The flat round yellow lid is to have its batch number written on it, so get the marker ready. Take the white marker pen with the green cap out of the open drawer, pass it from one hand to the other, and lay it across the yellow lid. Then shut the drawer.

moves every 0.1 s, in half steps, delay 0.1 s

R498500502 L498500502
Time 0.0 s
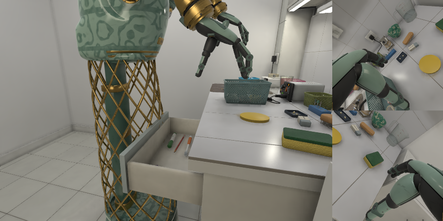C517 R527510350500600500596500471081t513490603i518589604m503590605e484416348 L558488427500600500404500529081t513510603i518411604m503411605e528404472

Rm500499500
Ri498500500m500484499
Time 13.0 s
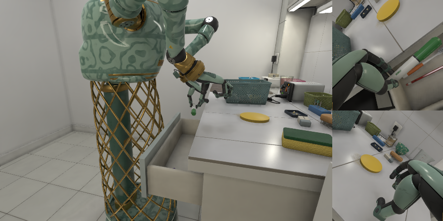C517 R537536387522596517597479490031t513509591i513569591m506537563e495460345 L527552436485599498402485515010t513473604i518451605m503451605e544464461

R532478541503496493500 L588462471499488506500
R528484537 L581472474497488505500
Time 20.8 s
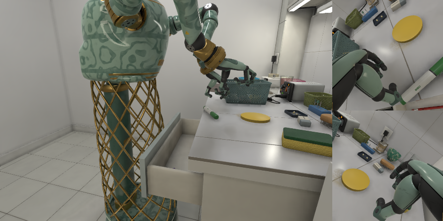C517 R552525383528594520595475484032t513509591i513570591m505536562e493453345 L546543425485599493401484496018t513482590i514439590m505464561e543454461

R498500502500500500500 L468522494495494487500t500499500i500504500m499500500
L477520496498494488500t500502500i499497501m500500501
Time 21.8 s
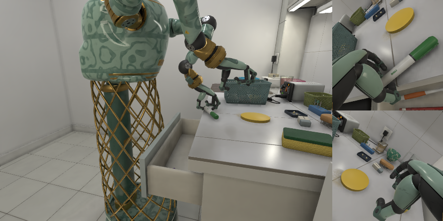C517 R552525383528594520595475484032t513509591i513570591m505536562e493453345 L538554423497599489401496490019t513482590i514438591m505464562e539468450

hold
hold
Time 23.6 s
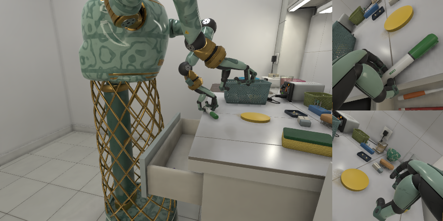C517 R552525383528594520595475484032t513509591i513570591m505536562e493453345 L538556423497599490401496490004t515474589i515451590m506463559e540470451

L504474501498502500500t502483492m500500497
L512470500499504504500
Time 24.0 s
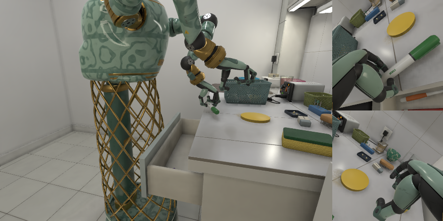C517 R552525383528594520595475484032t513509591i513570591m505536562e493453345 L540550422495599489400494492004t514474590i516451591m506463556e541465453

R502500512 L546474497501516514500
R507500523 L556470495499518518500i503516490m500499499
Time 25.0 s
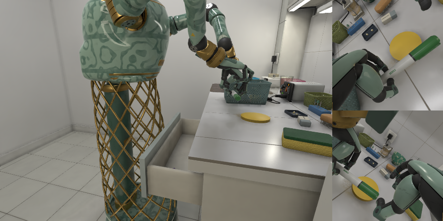C517 R555525395528594520595475484032t513509591i513570591m505536562e503454352 L562538419469595493406470517004t514474590i516451591m506462553e544452467

hold
hold
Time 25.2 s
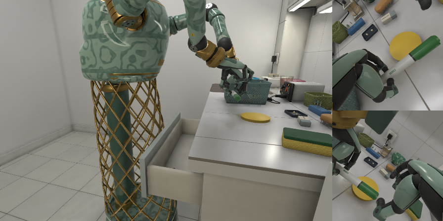C517 R555525395528594520595475484032t513509591i513570591m505536562e503454352 L562538419469595494406470517004t514474590i516451591m506462553e544452467

R504526509500506500500t500504499i500496500
R509552517500510500500t500505500i500495500
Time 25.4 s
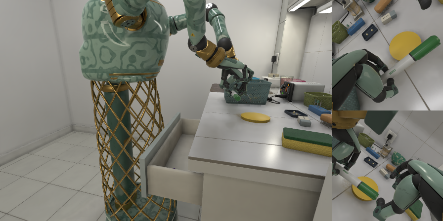C517 R555526395528594520595475483032t513509591i513570591m505536562e503454352 L562538419469595494406470516004t514474590i516451591m506462553e544452467

R512556518t500502499i500497500
R511544512t501505499i501495499
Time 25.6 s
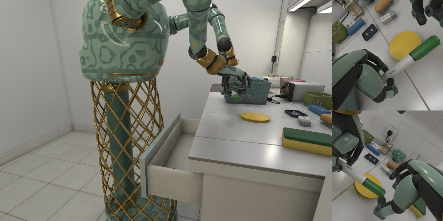C517 R557532397529594519595475480026t512512591i513566591m505536562e506459355 L562538419469595494406470516004t514474590i516451591m506462553e544452467

R503524507t501500500i500500501
Ri500501500
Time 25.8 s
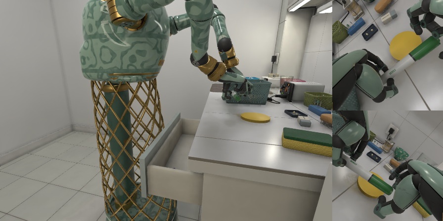C517 R558537398529594519595475480024t513514590i513564591m505536562e509463357 L562538419469595494406470516004t514474590i516451591m506462553e544452467

hold
Ri500501500
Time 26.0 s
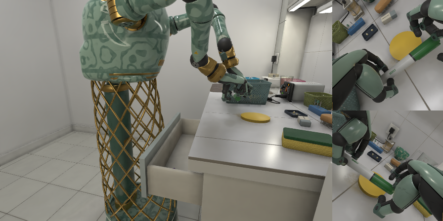C517 R558537398529594519595475480025t513513590i513565591m505536562e509464357 L562538419469595494406470516004t514474590i516451591m506462553e544452467

Rt500504500i500496500
Rt500505500
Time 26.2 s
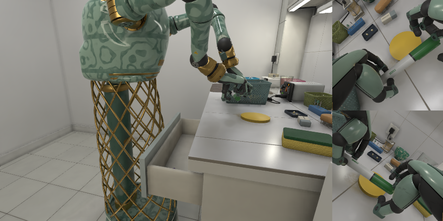C517 R558537398529594519595475480026t513513591i513566591m505536562e509464357 L562538419469595494406471516004t514474590i516451591m506462553e544452467

Ri500495500
Ri500495500
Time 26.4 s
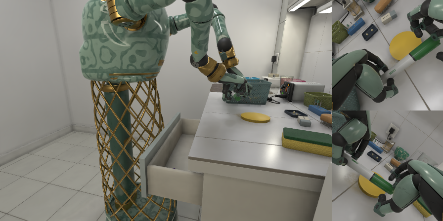C517 R558537398529594519595475480021t513516591i514563591m505536562e509464357 L562538419469595494406470516004t514474590i516451591m506462553e544452467

Ri500495500
Rt500501500i500495500
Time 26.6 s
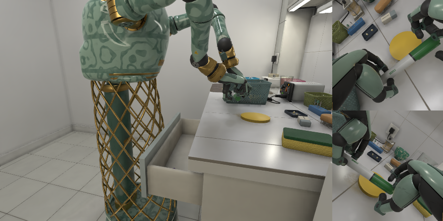C517 R558537398529594519595475480018t513518591i514560591m505536562e509464357 L562538419469595494406470516004t514474590i516451591m506462553e544452467

Rt501503500i501495500
Rt501504500i501495500
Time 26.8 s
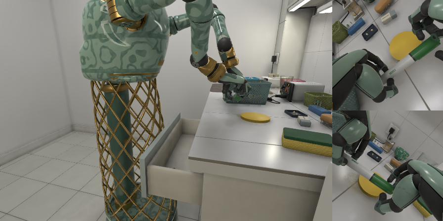C517 R558537398529594519595475480016t513518591i514557591m505536562e509464357 L562538419469595494406470516004t514474590i516451591m506462553e544452467

Rt501504500i501495500
Rt500504500i500495500
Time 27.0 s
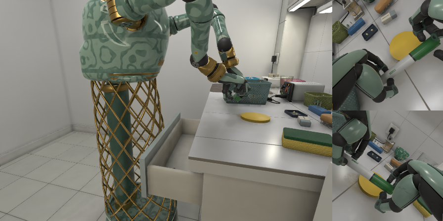C517 R558537398529594519595475480012t514521591i515554591m505536562e509464357 L562538419469595494406470516004t514474590i516451591m506462553e544452467

Rt500503500i500495500
Rt500501499i500497499
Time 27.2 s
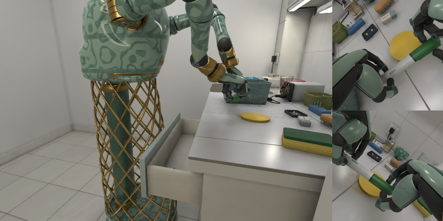C517 R558537398529594519595475480009t514522591i515552592m505536562e509464357 L562538419469595494406470516004t514474590i516451591m506462553e544452467

Rt501508496i502492495m500500498
Rt502516492i503486490m500500497
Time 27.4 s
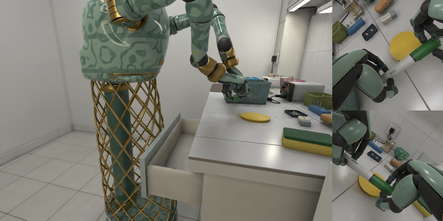C517 R558537398529594519595475480009t514522591i515551592m505536562e509464357 L562538419469595494406470516004t514474590i516451591m506462553e544452467

Rt501517492i503485490
Rt501518492i503482489m500500497
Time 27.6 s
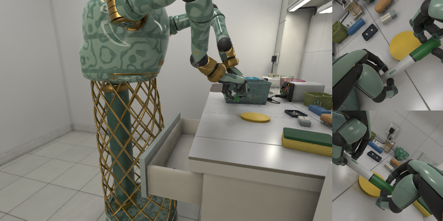C517 R558537398529594519595475480007t515524590i516551592m505536560e509464357 L562538419469595494406470516004t514473590i516451591m506462553e544452467

R498500502
Rt501516493i503482488m500500497
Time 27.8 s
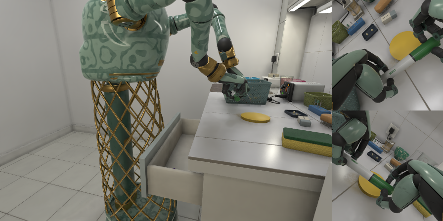C517 R558537398529594519595475480006t515525589i516551592m505536558e509464357 L562538419469595494406470516004t514473590i516451591m506462553e544452467

hold
Lt503487494i502513493
Ri504481487m500500498 Lt501495498i501505498
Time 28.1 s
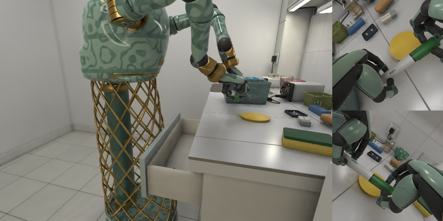C517 R558537398529594519595475480006t515525590i515551593m505536556e509464357 L562538419469595494406470516004t514473590i516451591m506462553e544452467

L496498503t500501500i500499500
Lt499502500i499498499
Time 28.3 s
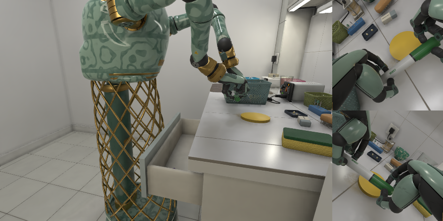C517 R558537398529594519595475480006t515525590i515551593m505536555e509464357 L562538419469595494406470516005t515474590i516451592m506462553e544452467

Ri504481486m500501498 Lt499504500i499498499
Lt499505500i499497499
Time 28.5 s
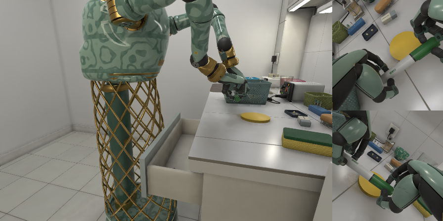C517 R558537398529594519595475480006t515525590i515551593m505536554e509464357 L562538419469595494406470516007t514475590i516448592m506462553e544452467

L498498502t499511501i499488499m500501504
L500488502t500507501i499489500m500500505
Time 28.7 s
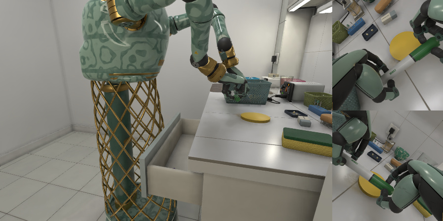C517 R558537398529594519595475480006t515526590i515551593m505537553e509464357 L562538419469595494406470516010t514478590i515447592m506462553e544452467

R500502500 L505476503t500503500i499493500m500500505
R505510495501502504500 L507468505m500500505
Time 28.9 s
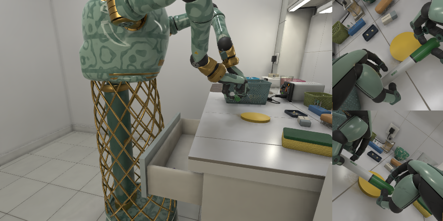C517 R558537398529594519595475480006t515526589i515551593m505537553e509464357 L562537419469595494406471516020t513484591i514439591m506463556e544451467

R514518487502502510500 L511464504m500501504
R521524482503502514500 L516480499
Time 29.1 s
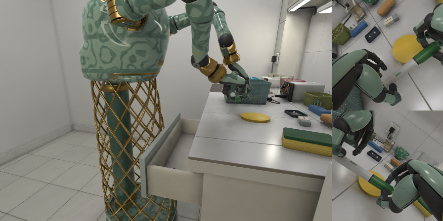C517 R559538397528594519595476479006t515526589i515551593m505537553e509464357 L563533419469595494406471517021t513484591i514437591m506463559e544449469

R528526476503504516500 L517500491
R535522473503504518500 L509506492m500500501
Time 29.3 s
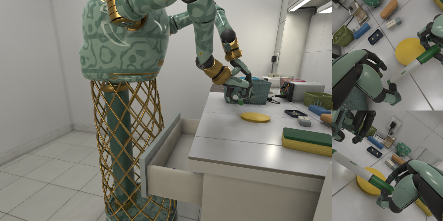C517 R561541395523595520596481478006t515526589i515551593m505537553e510464358 L565531419469595494406471517021t513484590i514437591m506464561e544449469

R541514470504504520500
R541510472503506518500t501515494i504481485 L498500502498500500500
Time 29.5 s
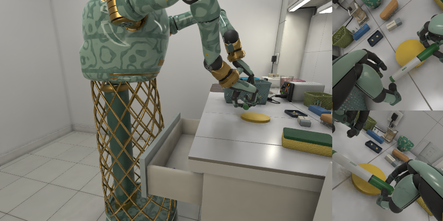C517 R565544392517596521596488476006t515526589i515551593m505537553e511464359 L567532418469595494406470516020t513484590i514437591m506464562e544450468

R535508479505506513500
R520514488503502507500
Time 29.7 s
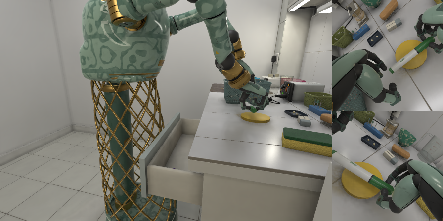C517 R570545388510597522597496474006t515526590i515551593m505537553e513462362 L567532418469595493406470517020t513484590i514437591m506464562e544450469

R507524495
R500526498
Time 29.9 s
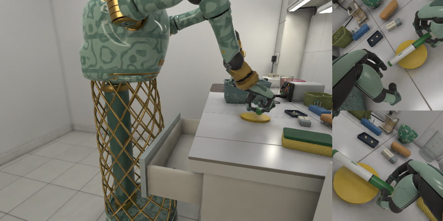C517 R572546387507597524596500474006t515525590i515551593m505537553e514463365 L567532418469595493406470517020t513484590i514437591m506464562e544450469

R496522501
R496512501
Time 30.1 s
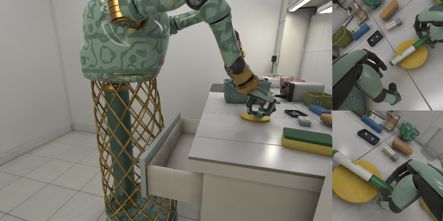C517 R573549387507597524596500473006t515525590i515551593m505537553e514466365 L567532418469595493406470517020t513484590i514437591m506464562e544450469

hold
hold
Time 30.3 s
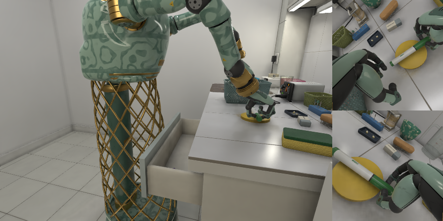C517 R573551386507597524596500474006t515525590i515551593m505537553e514467365 L567532418469595493406470517020t513484590i514437591m506464562e544450469

hold
L496500503
Rt500508498i502489493
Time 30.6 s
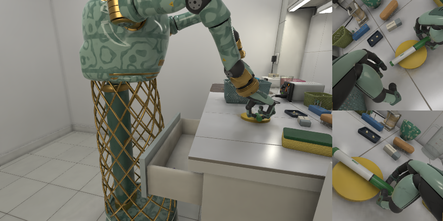C517 R573551386507597524596499473006t515525590i515551593m505537553e514467365 L567532418469595493406470517020t513484590i514437591m506464562e544450469

Rt500501500i500499500
Rt500498500i500502500
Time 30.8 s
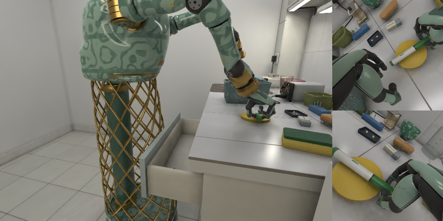C517 R573551386507597524596499473007t515525590i515551593m505537553e514467365 L567532418469595493406470517020t513484590i514437591m506464562e544450469

Rt500497500i500503500
Rt500495501i500504499
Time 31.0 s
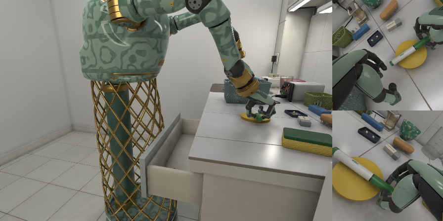C517 R573551386507597524596499473008t515524590i515553593m505537553e514467365 L567532418469595493406470517020t513484590i514437591m506464562e544450469

Rt499492500i499509499m500499502
Rt499492501i499509499m500500505
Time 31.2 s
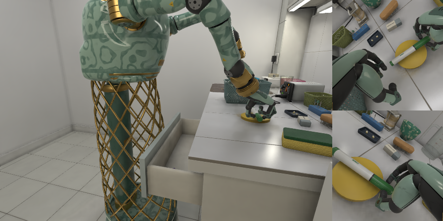C517 R573551386507597524596499473013t515521591i515555593m505537553e514467365 L567532418469595493406470517020t513484590i514437591m506464562e544450469

Rt499496500m500499506
Rm500499506
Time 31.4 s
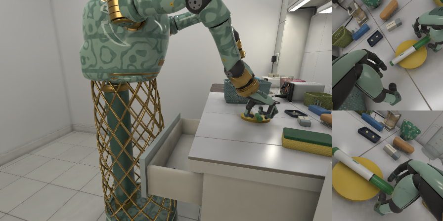C517 R573551386507597524596499473021t514516591i514562592m505537556e514467365 L567532418469595493406470517020t513484590i514437591m506464562e544450469

Ri500500499m500500505
R496492501
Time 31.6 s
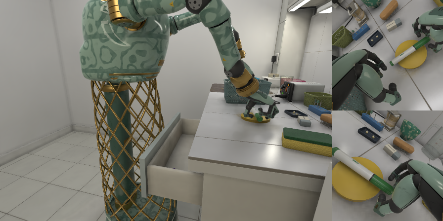C517 R573551386507597524596499473022t514515591i514563592m505536559e514467365 L567532418469595493406470517020t513484590i514437591m506464562e544450469

R496476499
R487466496
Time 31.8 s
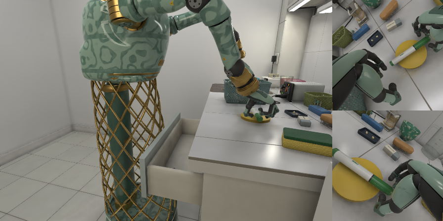C517 R573550386507597524596499474021t514516591i514563591m505536562e514467365 L567532418469595493406470517020t513484590i514437591m506464562e544450469

R470466494498500498500
R446474494497500496500
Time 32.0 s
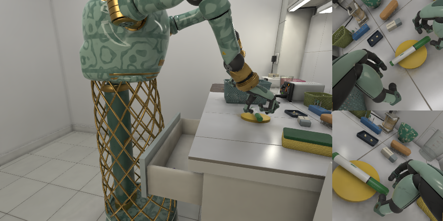C517 R571546386507597523596499473021t514516591i514562591m505537562e514463364 L567532418469595493406470517020t513484590i514437591m506464562e544450469

R421486493497498493500e458500443
R405498494496496491500e446518433
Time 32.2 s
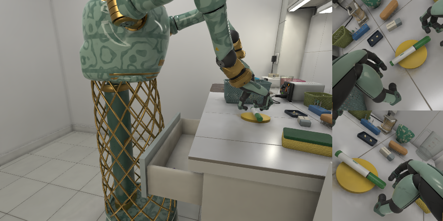C517 R565543385509597522596497474021t513516591i514562591m505537562e511460360 L567532418469595493406470517020t513484590i514437591m506464562e544450469

R397506493496496489500
R393512494496496489500
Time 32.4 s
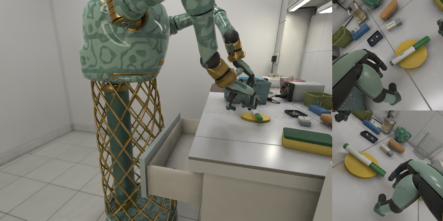C517 R554543384513597521597492475021t513516591i514562591m505537562e504462352 L567531418469595493406470517020t513484590i514437591m506464562e544450469

R391516496496496489500
R394518498494496489500
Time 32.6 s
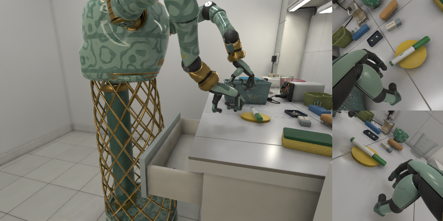C517 R542545383518596520596487477021t513516591i514562591m505537562e498465346 L567532418469595493406470517020t513484590i514437591m506464562e544450469

R393520496494496489500
R393522496496496491500
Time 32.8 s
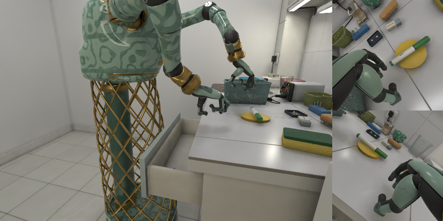C517 R531546383522596518596482478021t513516591i514562591m505537562e491470342 L567532418469595493406470517020t513484590i514437591m506464562e544450469

R393524496496496491500
R395526496496496489500e439544489
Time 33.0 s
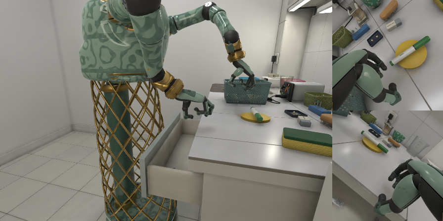C517 R522548382525595517596479479021t513516591i514562591m505537562e485475339 L567532418469595493406470517020t513484590i514437591m506464562e544450469

R398528497496496489500
R397532495494496489500
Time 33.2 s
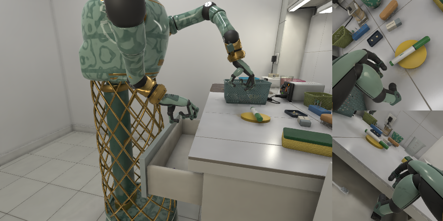C517 R508552381530594515594473481021t513516591i514562591m505537562e478480338 L567532418469595493406470517020t513484590i514437591m506464562e544450469

R397534495494494489500
R399538495496494489500
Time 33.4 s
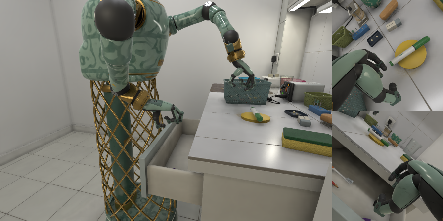C517 R497555380534593513593469483021t513516591i514562591m505537562e473485338 L567532418469595493406470517020t513484590i514437591m506464562e544450469

R403544492496496489500
R408554489494496489500
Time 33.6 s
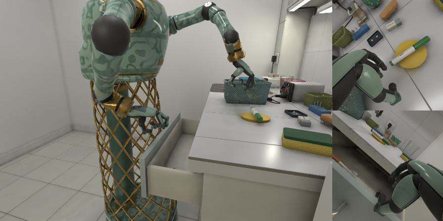C517 R486559379538592513592464486021t513516591i514562591m505537562e470491341 L567532418469595493406470517020t513484590i514437591m506464562e544451469

R416566486494496489500
R431574483496496491500e450558546
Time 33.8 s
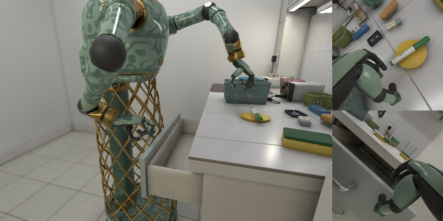C517 R477566377542590512590459488021t513516591i514562591m505537562e466499345 L567532418469595493406470517020t513484590i514437591m506464562e544451469

R451582477495496493500e449550551
R466582474495496495500
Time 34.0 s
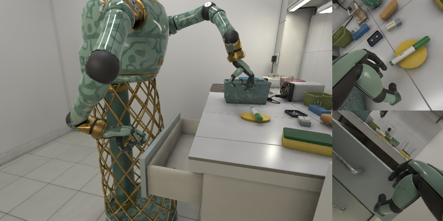C517 R470574375546588512589455490021t513516591i514562591m505537562e461506350 L567532418469595493406470517020t513484590i514437591m506464562e544451469

R485574474495498495500
R502558477495500497500
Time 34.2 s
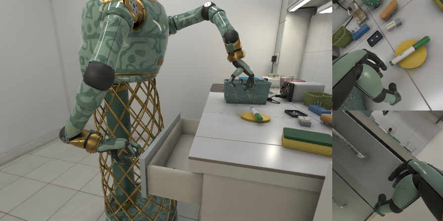C517 R467583373548587512587452492021t513516591i514562591m505537562e455512357 L567532418469595493406470517020t513484590i514437591m506464562e544451469

R517534481
R524518485496500501500
